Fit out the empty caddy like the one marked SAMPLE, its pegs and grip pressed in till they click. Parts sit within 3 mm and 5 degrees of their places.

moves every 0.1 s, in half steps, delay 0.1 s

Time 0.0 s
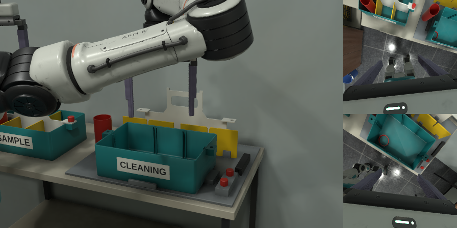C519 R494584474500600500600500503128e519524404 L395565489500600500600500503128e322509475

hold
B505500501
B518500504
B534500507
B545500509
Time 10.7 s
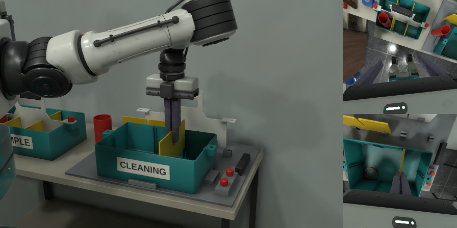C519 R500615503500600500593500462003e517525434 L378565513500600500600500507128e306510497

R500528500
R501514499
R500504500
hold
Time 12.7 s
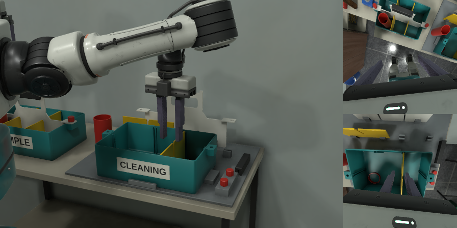C519 R499611508500600500586500449036e518527436 L378565513500600500600500507128e306510497

R477486555500552500500
R477494558501552499500
R476500557500552500500
R476502557500554500500
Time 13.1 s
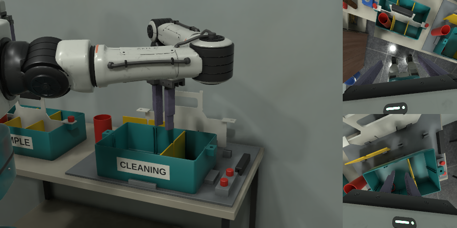C519 R493608520500600500560500420036e520546448 L378565513500600500600500507128e306510497

R476504557500554500500
R476506557501552499500e472544562
R476506557501552499500e474518558
R477506555501554499500e474506558
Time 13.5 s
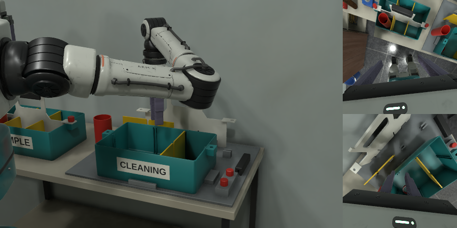C519 R488609533500600500523500403036e514564464 L378565513500600500600500507128e306510497

R477506555500554500500e474500555
R477506555500552500500e473500551
R477504553501548499500e475496544
R479504546501542499500e477496537
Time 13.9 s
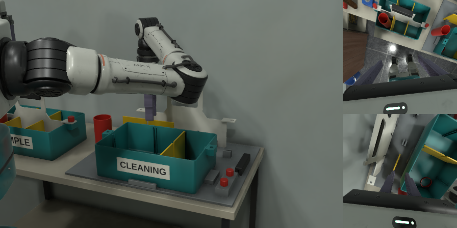C519 R483611545500600499483499402036e508565476 L378565513500600500600500507128e306510497

R487504533503532500500
R493504519503520500500
R497500508
R498498504500502500500
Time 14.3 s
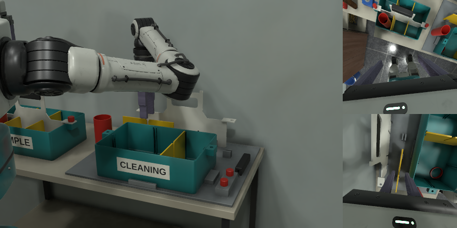C519 R480611551500600500462500407036e504564483 L378565513500600500600500507128e306510497

R500500500
hold
hold
hold
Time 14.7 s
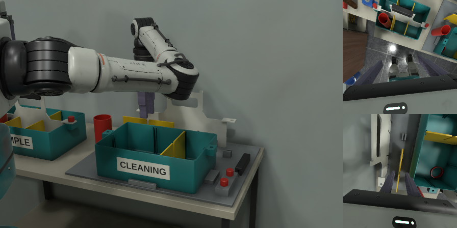C519 R480611551500600500462500408036e503564483 L378565513500600500600500507128e306510497

R501510501
R503522500
R503536500
R503542500
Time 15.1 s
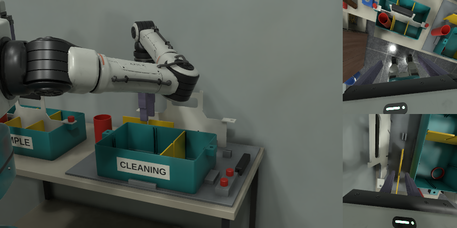C519 R481614551500600500462500407036e503565483 L378565513500600500600500507128e306510497

R500538500
R500526500
R500514500
hold
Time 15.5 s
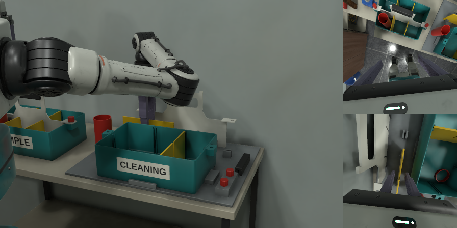C519 R481622551500600500462500407036e503568481 L378565513500600500600500507128e306510497

hold
R500500500500500500464
hold
hold
hold
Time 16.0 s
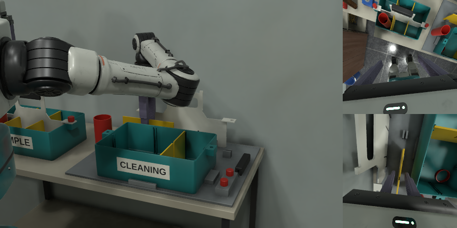C519 R481622551500600500462500407024e503568481 L378565513500600500600500507128e306510497

hold
hold
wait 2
R499488499
R499470499
